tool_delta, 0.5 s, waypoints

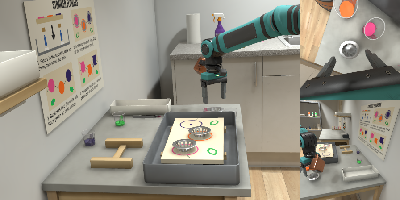R 245 478 1535, -1 100 -1, -86 -1 -51, 91. Camera 550, -2 29 96, 100 8 0

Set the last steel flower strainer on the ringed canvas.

R500498550501500500500
